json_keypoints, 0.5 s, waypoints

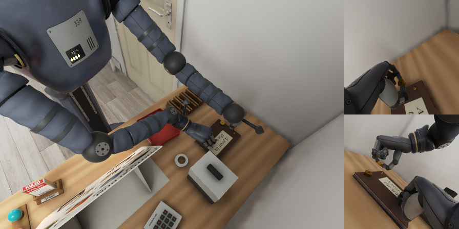R 572 122 21, 52 5 -85, 85 6 52, 0, tips 21 44 80, 17 51 125, 6 44 75, -10 40 66, -22 39 60. L 637 249 41, 0 0 -100, -19 -98 0, 8, tips 18 -30 106, 18 -63 108, 6 -45 64, -10 -42 58, -22 -41 52. Base. Camera 575 -278 743, -25 51 -82, 87 49 3
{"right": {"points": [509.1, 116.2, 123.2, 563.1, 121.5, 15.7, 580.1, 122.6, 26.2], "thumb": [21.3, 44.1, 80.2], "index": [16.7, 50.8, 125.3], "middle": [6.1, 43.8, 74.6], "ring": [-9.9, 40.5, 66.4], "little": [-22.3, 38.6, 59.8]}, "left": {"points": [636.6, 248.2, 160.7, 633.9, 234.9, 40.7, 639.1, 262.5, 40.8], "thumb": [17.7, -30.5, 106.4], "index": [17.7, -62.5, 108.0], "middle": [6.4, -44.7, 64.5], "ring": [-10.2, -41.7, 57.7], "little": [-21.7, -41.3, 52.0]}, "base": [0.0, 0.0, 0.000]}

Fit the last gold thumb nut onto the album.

{"right": {"points": [511.1, 113.5, 107.5, 562.2, 117.3, -1.4, 579.5, 118.4, 8.6], "thumb": [21.2, 44.6, 80.1], "index": [17.6, 44.3, 122.4], "middle": [6.4, 43.8, 74.3], "ring": [-9.9, 40.1, 66.4], "little": [-22.3, 38.6, 59.7]}, "left": {"points": [653.1, 225.0, 156.4, 651.5, 215.0, 36.4, 653.3, 234.9, 36.4], "thumb": [16.7, -32.5, 105.4], "index": [18.7, -57.5, 106.0], "middle": [6.4, -44.2, 65.2], "ring": [-10.2, -42.7, 56.7], "little": [-21.4, -41.4, 51.8]}}
